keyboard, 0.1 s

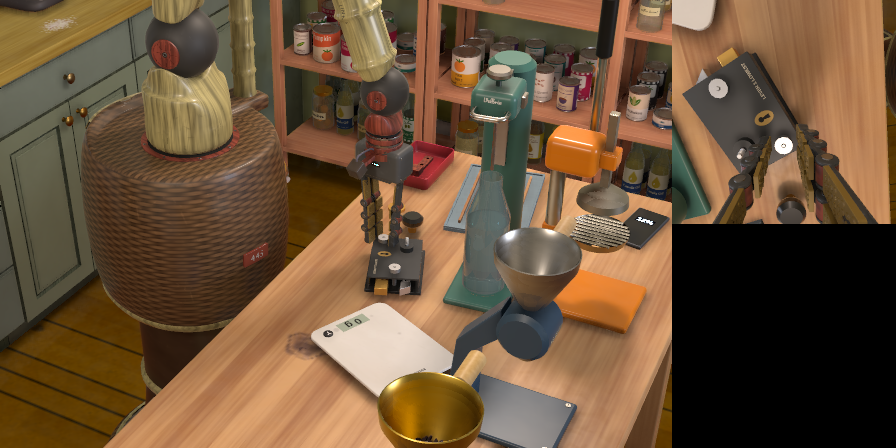R 78 1060 1653, 1 100 0, -81 1 58, 29. Camera 1116, 0 53 85, 100 1 0

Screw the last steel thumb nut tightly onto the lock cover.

> q12
